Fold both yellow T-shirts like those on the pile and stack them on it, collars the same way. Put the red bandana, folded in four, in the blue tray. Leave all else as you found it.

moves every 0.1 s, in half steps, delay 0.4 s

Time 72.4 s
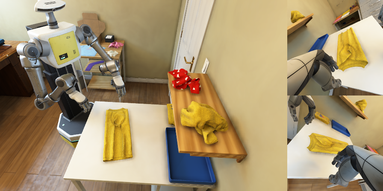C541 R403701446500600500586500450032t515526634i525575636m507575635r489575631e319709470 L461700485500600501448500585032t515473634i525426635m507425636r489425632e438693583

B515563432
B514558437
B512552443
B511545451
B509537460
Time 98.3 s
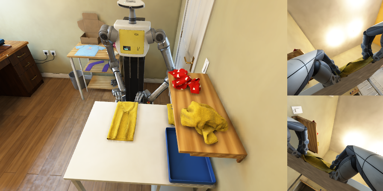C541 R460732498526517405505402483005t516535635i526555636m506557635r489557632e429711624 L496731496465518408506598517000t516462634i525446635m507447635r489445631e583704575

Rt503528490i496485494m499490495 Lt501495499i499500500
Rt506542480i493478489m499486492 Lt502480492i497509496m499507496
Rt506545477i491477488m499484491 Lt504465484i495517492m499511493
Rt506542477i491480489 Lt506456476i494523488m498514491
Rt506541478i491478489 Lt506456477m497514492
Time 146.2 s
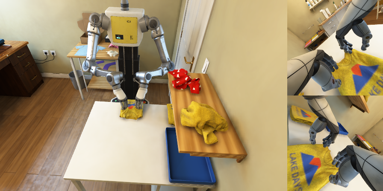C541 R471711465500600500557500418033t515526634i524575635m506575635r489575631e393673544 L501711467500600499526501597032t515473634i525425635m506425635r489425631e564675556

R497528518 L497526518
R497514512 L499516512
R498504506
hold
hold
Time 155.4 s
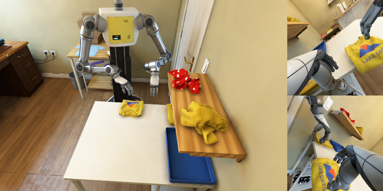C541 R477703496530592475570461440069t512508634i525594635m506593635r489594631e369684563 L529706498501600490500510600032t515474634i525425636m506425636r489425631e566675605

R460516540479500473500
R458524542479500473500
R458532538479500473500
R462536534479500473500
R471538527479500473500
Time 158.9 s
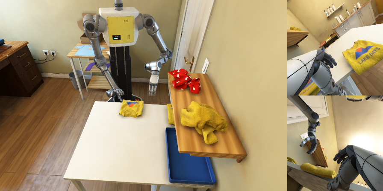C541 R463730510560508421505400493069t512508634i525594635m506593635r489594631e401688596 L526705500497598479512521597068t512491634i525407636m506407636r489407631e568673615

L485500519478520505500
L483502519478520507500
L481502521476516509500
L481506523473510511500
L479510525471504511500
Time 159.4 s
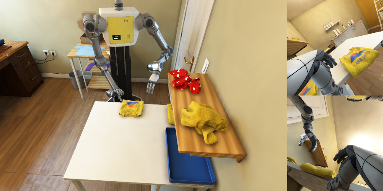C541 R463730510560508421505400493069t512508634i525594635m506593635r489594631e401688596 L523705504487592463528539588069t512491634i525407636m506407636r489406631e571670625

L477516527469502513500
L475524527469500515500
L475528525469500515500
L475528523469500515500
L479528519469498515500
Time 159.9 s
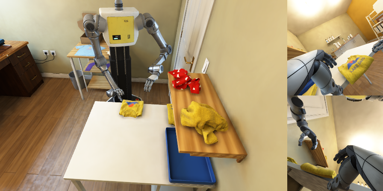C541 R463730510560508421505400493069t512508634i525594635m506593635r489594631e401688596 L519706508476582448534558574069t512491634i525407636m506407636r489406631e566670635

L479528513469496513500
L479528511472490509500
L482528507476484507500
L482526505478480505500
L482526503480480503500
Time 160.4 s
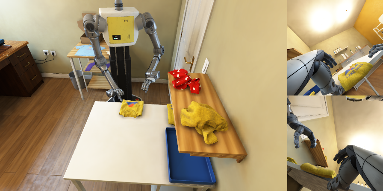C541 R463730510560508421505400493069t512508634i525594635m506593635r489594631e401688596 L512712514467561428525580555069t512491634i525407636m506407636r489406631e549676644

L482526501480480503500
L484526499482480503500
L486526499482480503500
L488526497484480503500
L488524497484482503500
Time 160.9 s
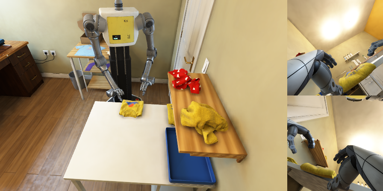C541 R463730510560508421505400493069t512508634i525594635m506593635r489594631e401688596 L508719516474537411513593535069t512491634i525407636m506407636r489406631e530683643

L490522496486484503500
L492522494488486503500
L492520494490488502500
L494516494490490502500
L494514496492490502500
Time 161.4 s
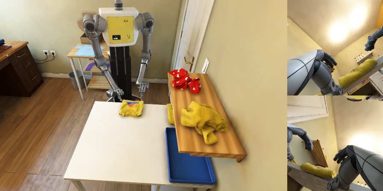C541 R463730510560508421505400493069t512508634i525594635m506593635r489594631e401688596 L505725515490521403504598521069t512491634i525407636m506407636r489406631e515686635

L496510498492492502500
L496506500
hold
hold
hold
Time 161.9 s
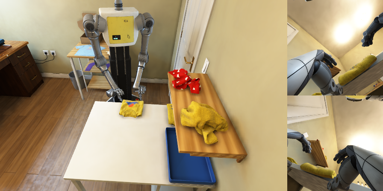C541 R463730510560508421505400493069t512508634i525594635m506593635r489594631e401688596 L504730513500511401500599511069t512491634i525407636m506407636r489406631e509688624

hold
L500498500
L502500500
hold
hold
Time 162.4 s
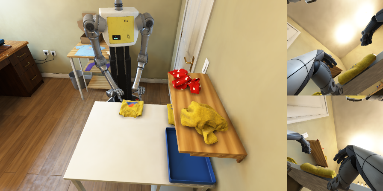C541 R463730510560508421505400493069t512508634i525594635m506593635r489594631e401688596 L504730513502509400500600509069t512491634i525407636m506407636r489406631e508689622

hold
R502500496 L498498494
R506500492 L497498488
R511498486e497502486 L497498480
R513498483e493504482 L497498476
R515498479500500502500e495504476 L495498472
R515500477 L495500470500498500500
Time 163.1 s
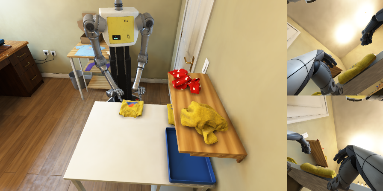C541 R463731509560508421505400493069t512508634i525594635m506593635r489594631e402688596 L504731513502509400500600509069t512491634i525407636m506407636r489406631e508689621

R515500475 L498498466
R517498473 L498498466e507502468
R517498475 L496498466e515502471
R517498477e505502472 L497500470e511500470
R515500479e501502472 L497498472
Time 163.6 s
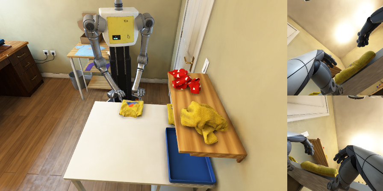C541 R467731504560509421505400493069t512508634i525594635m506593635r489594631e402689591 L503730506502508400500600508069t512491634i525407636m506407636r489406631e507689615

R511498478e501500474 L499498474
R509498484 L499498478
R507498488 L499498484
Le508500492
L500498500
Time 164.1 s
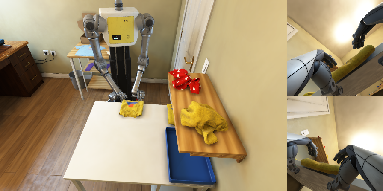C541 R471731498560509421506400493069t512508634i525594635m506593635r489594631e404689583 L503731498503508400500600508069t512491634i525407636m506407636r489406631e509690606

R500498502
hold
hold
hold
hold
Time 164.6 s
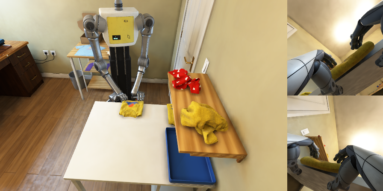C541 R473731494560509421506400493069t512508634i525594635m506593635r489594631e405690581 L502731493503509400500600509069t512491634i525407636m506407636r489406631e510689603

R502498500
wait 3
R498496502t501504500i500495500m500497500r500496500 L500496502t501497500i500502500m500504500r500504500
R498492502t501505500i500494500m500495500r500495500 L500492500t501496500i500503500m500505500r500505500
R498490502t501505500i500494500r500495500 L500490500t501496500m500505500r500505500
R500490502t501504500i500495500m500495500r500495500 L498490502t501496500i500504500m500505500r500505500
R500492502t501504500i500495500m500495500r500495500 L498492502t501496500i500504500m500505500r500505500
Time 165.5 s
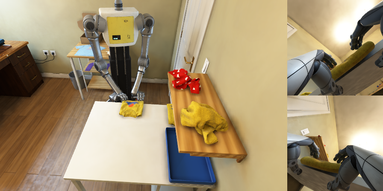C541 R473731494560509421506400493069t512508634i525594635m506593635r489594631e405690580 L502731493503509400500600509069t512491634i525407636m506407636r489406631e510689603

R500492502t501504500i500495500m500495500r500495500 L500490502t501496500i500504500m500505500r500505500
R500490502t501504500i500495500m500495500r500495500 L500490500t501496500i500504500m500506500r500505500
R500490502t501504500i500496500m500495500r500495500 L500490500t501496500i500505500m500506500r500505500
R498490502t501504500i500496500m500495500r500495500 L500490500t501496500i500505500m500506500r500505500
R498490502t501504500i500496500m500495500r500495500 L500490502t501496500i500506500m500506500r500505500
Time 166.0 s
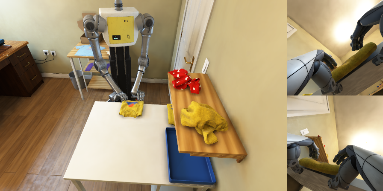C541 R473729494560509421506400493056t513514634i525586635m506587635r489587631e404690582 L502729493503509400500600509058t512487634i525411636m506413636r489413631e510690605

R500490502t501504500i500496500m500495500r500495500 L498492502500502500500t501496500i500506500m500506500r500505500
R500492502t501504500i500496500m500495500r500495500 L498490502t501496500i500506500m500506500r500505500
R500490502t501504500i500496500m500495500r500495500 L500490502t501496500i500507500m500506500r500505500
R500490502t501504500i500496500m500495500r500495500 L500490502t501496500i500507500m500506500r500505500
R500490502t501504500i500496500m500495500r500495500 L500490500t501496500i500507499m500506499r500505500
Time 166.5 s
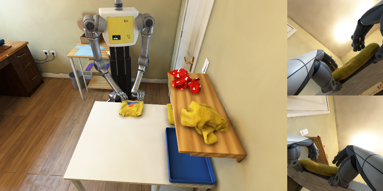C541 R473727494560509421506400493041t514521634i525578635m506578635r489579631e403689584 L502727493503509400500600509043t514480634i525419636m506423636r489422631e510690607

R500490502t501504500i500496500m500495500r500495500 L500490500t501495500i500507499m500506499r500505500
R498490502t501504500i500496500m500495500r500495500 L500490502t501495500i500506500m500505500r500505500
R498492502t501504500i500496500m500495500r500495500 L498492502t501495500m500504500r500505500
R500494502t501504500i500496500m501495500r500495500 L498494502t501495500i500504500m500505500r500505500
Rt501504500i500496500m501495500r500495500 Lt501495500i500506500m500505500r500505500
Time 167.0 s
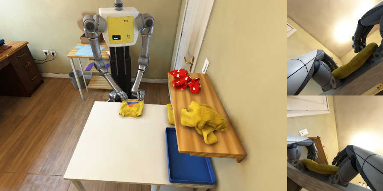C541 R473725494560509421506400493030t515526634i525573635m506571635r489572631e402689586 L502725493502509400500600509028t514475634i525428636m506432636r489429631e511690609

Rt501504500i500496500m500495500r500495500 Lt501494500i500506500m500505500r500505500
Rt501504500i500496500m500495500r500495500 Lt501494500i500506500m500506500r500505500
Rt501504500i500496500m500494500r500495500 Lt501493499i500507499m500506499r500505500
Rt501504500i500495500m500494500r500495500 L500498500t501491499i500507499m500507499r500505500
Rt501505500i500495500m500494499r500495500 Lt501495499i500507499r500505500
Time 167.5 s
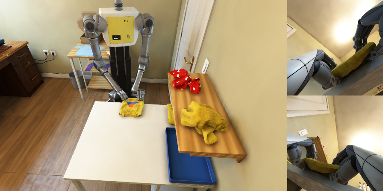C541 R473723494560509421506400493016t516532634i525566635m507562635r489563631e401689587 L502723493502509400500600509014t515469635i525437636m506440636r489437631e511690610

Rt501506500i500495500m500494499r500494500 Lt502488497i498506498m500504498r500505500
Rt501505500i500494500 Lt503471490i496514494m500509495
Rt501503499i500493499 Lt506457481i494521489m499513492
Rt501506499 Lt506455478i494523488m499514492
Rt503522494i497490496m499491496 Lt506456479
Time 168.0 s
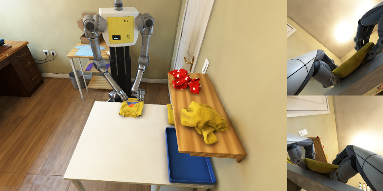C541 R473723495560509421506400493007t516535635i525560636m507556637r489555632e401689587 L502723493502509400500600509008t515468636i526443636m506444637r489445632e511690610

Rt505537485i495483492m498487493 Lt506457479
Rt507547477i494477488m498484491 Lt506457478
Rt506546477m498483490 Lt506457478
Rt506545477i493479489 Lt506457478
Rt506545477i494478488 Lt506457478
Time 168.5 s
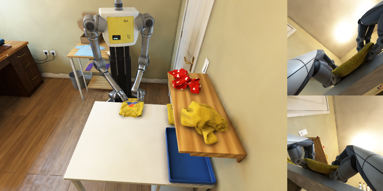C541 R473723494560509421506400493004t516535636i525555636m508555637r489552632e401689587 L502723493502509400500600509003t516464635i526445636m502445636r489448632e511690610

Rt506545477i494477488 Lt506457478m504515492
Rt506545477 Lt506457478
R498492500t506545477 L500494500t506457478
R498486498t506545477 L500486498t506457479m503515492
R500480498t506545477 L500480498t506457479
R500476496t506545477 L500476498t506457478i493524488
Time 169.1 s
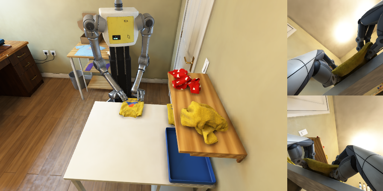C541 R473723494560509421506400493002t516537635i525555636m507556638r489553632e401689587 L502723493502509400500600509003t516464635i526445636m502445636r489448632e511690610

R498470494500500498500t506545477 L500470494t506457478m499517491
R498468494t506545477 L500468492t506457478
R498466494t506545477 L498466494t506456478
R498466494t506545477 L498466494t506456478
R498466494t506545477 L500466494t506456478i493525488
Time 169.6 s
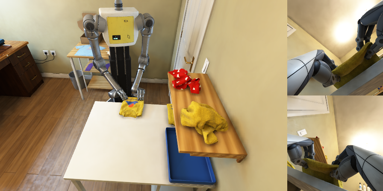C541 R473719493560509421506400493002t516537635i525555636m507556638r489553632e400689588 L502719492502509400500600509003t516463635i526445636m507444637r489447632e511690612

R500468494t506545477 L500466494t506456478
R500470494t506545477 L500470496t506456478
R498472494t506545477 L498474496t506455478
R498478496t506545477 L498478496t506455478
R500482498t506545477 L500482498t506455478
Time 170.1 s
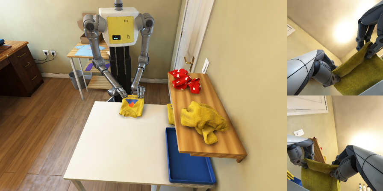C541 R473710491560509421505400493002t516537635i525555636m507556638r489553632e398689592 L502711489502509400500600509003t516464635i525446636m505445637r489447632e510689615

Rt506545477 L500490500t506454478
Rt506545477 Lt506454478
Rt506545477 Lt506454478
Rt506545477 Lt506455477
Rt506545477 Lt506454477
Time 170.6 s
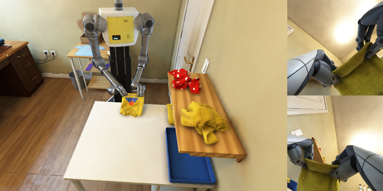C541 R473705490560509421505400493002t516537635i525555636m507556638r489553632e397689593 L502705488502509400500600509003t516464635i525447635m505445637r489447632e509689617

Rt506545477 Lt506454477
Rt506545477 Lt506454477
Rt506545477 Lt506454477
Rt506545477 Lt506454477
Rt506545477 Lt506454477
R498498502t506545477 Lt506454477
Rt506545477 Lt506454477
Rt506545477 Lt506454477
Rt506545477 Lt506454477
R500494500t506545477 L500494498t506454477
R500488496t506545477 L500488496t506454477
R500482492t506545477 L498482492t506454477
R499480488t506545477 L499480488t506454477
R499476484t506545477 L499476484t506455477
R499470482t506545477 L499470482t506455477
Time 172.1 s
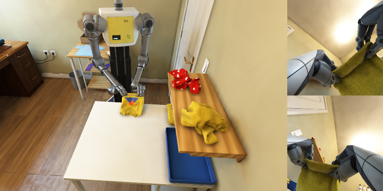C541 R473704489560509421505400493002t516537635i525555636m507556638r489553632e397688593 L502704488502509400500600509003t516464635i526446636m505444637r489447632e509689617

R499468480t506545477 L499468480t506454477
R497466480t506545477 L499464480498498500500t506454477
R497464478t506545477 L499464478t506454477
R499460476t506545477 L499462476t506455477e501500486
R499460474t506545477 L499460474t506455478e511500482
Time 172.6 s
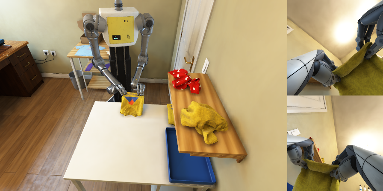C541 R472698485560509421505400493002t516537635i525555636m507556638r489553632e397689592 L502699483502509400500600509003t516464635i526446636m505444637r489447632e508689616

R499460472t506545477 L499460472t506455478e511500480
R499460472t506545477 L497460472t506454477e501500480
R497460472t506545477 L497460472t506454477e501502478
R497462472t506545477 L497460472t506455477e507500478
R497462472t506545477 L499462472t506455478e507500476
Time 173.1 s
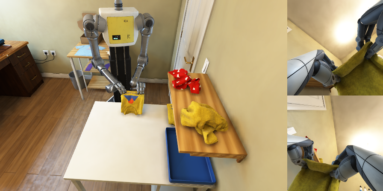C541 R472689478560509421505400493002t516537635i525555636m507556638r489553632e397689590 L502689476503508400500600508003t516464635i526446636m505444637r489447632e508689612

R499462472t506545477 L499462472t506455478e505500476
R499466474t506545477 L499464474t506454478e509500476
R499468476t506545477 L499466476t506454477e507498476
R497470478t506545477 L499470478t506455477e505498476
R497472480t506545477 L499474480t506455477e505498478
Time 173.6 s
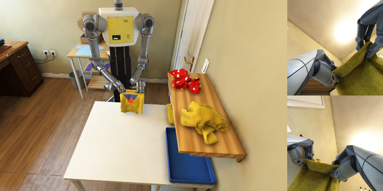C541 R472679470560509421505400493002t516537635i525555636m507556638r489553632e397689585 L501679468503508400500600508003t516464635i526446636m505444637r489447632e509689606

R499474482t506545477 L499476482t506455477e507498480
R499480486t506545477 L499478486t506455477e507498482
R499484488t506545477 L499482488t506455477e507498484
R500488494t506545477 L500488492t506455477e505500488
Rt506545477 Lt506455477e502500494
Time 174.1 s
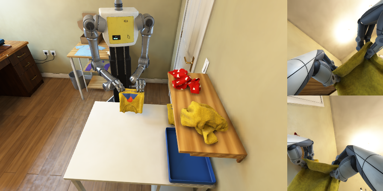C541 R471672464560509421505400493002t516537635i525555636m507556638r489553632e398690580 L501672462503508400500600508003t516464635i526446636m505444637r489447632e511689601

Rt506545477 Lt506455477
Rt506545477 Lt506455477
Rt506545477 Lt506455477
Rt506545477 Lt506455477
Rt506545477 Lt506455477
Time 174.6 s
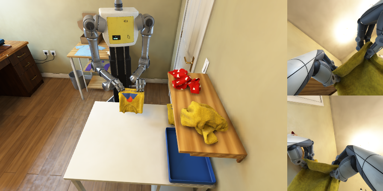C541 R471669461560509421505400493002t516537635i525555636m507556638r489553632e398690577 L501669459503508400500600508003t516464635i526446636m505444637r489447632e512689597

Rt506545477 Lt506455477
Rt506545477 Lt506455477
Rt506545477 Lt506455477
Rt506545477 Lt506455477
Rt506545477 Lt506455477
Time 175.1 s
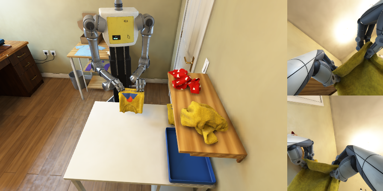C541 R471669461560509421505400493002t516537635i525555636m507556638r489553632e398690577 L501669459503508400500600508003t516464635i526446636m505444637r489447632e512689598

Rt506545477 Lt506455477
Rt506545477 Lt506455477
Rt506545477 Lt506455477 B501501501
Rt506545477 Lt506455477 B507506506
Rt506545477 L500498502t506455477 B517516515
Rt506545477 Lt506455477 B529527526
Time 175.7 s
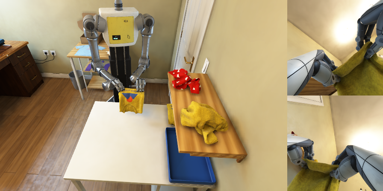C541 R471669461560509421505400493002t516537635i525555636m507556638r489553632e398690577 L501669459503508400500600508003t516464635i526446636m505444637r489447632e512689598

Rt506545477 Lt506455477 B537535534
Rt506545477 Lt506455477 B542540538
Rt506545477 Lt506455477 B543541538
Rt506545477 Lt506455477 B540538536
Rt506545477 Lt506455477 B533531530
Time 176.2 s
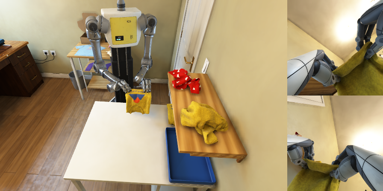C541 R488669457565508424505400493002t516537635i525555636m507556638r489553632e407690570 L517669456508508401500600508003t516464635i526446636m505444637r489447632e519689595

Rt506545477 Lt506455477 B523522522
Rt506545477 Lt506455477 B512512512
R490496502500498500500t506545477 Lt506455477
R490496502t506545477 Lt506455477
Rt506545477 Lt506455477
